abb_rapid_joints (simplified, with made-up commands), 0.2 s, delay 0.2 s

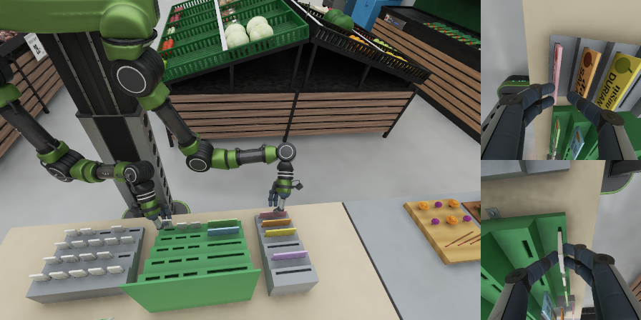R joints -69 8 102 -33 -81 -110, 307 239 913, 1 26 -97, -100 -2 -1, 1, tips 0 -9 145, 12 9 146, -12 9 146. L joints 80 19 88 52 -99 118, 280 676 930, 18 -17 -97, 98 4 17, 18, tips 0 18 145, 12 -17 146, -12 -17 146. Torso joints 671. Base. Camera 763 442 1730, -68 11 -72, 10 99 5
T_ROB_R: MoveAbsJ [-68.9,8.3,101.7,-32.5,-81.1,-109.9], v10, fine, tool0;
T_ROB_R: g_MoveTo 1.4;
T_ROB_R: Set_thumb [0.0,-9.1,144.5];
T_ROB_R: Set_index [11.5,9.5,146.5];
T_ROB_R: Set_middle [-11.5,9.4,146.3];
T_ROB_L: MoveAbsJ [79.5,19.0,88.3,51.6,-98.8,118.2], v10, fine, tool0;
T_ROB_L: g_MoveTo 17.6;
T_ROB_L: Set_thumb [0.0,17.8,145.1];
T_ROB_L: Set_index [11.5,-17.1,146.3];
T_ROB_L: Set_middle [-11.5,-16.7,146.5];
Set_torso [670.6];
Set_base [0.0,0.0,0.0];

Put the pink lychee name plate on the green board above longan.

T_ROB_R: MoveAbsJ [-69.1,8.1,100.7,-32.6,-80.0,-109.0], v20, fine, tool0;
T_ROB_R: g_MoveTo 0.0;
T_ROB_R: Set_thumb [0.0,-1.7,141.3];
T_ROB_R: Set_index [11.5,2.7,143.7];
T_ROB_R: Set_middle [-11.5,3.0,143.7];
T_ROB_L: MoveAbsJ [79.9,19.6,85.7,51.2,-97.6,116.2], v60, fine, tool0;
T_ROB_L: g_MoveTo 17.2;
T_ROB_L: Set_thumb [0.0,17.9,145.0];
T_ROB_L: Set_index [11.5,-16.3,146.3];
T_ROB_L: Set_middle [-11.5,-16.1,146.5];
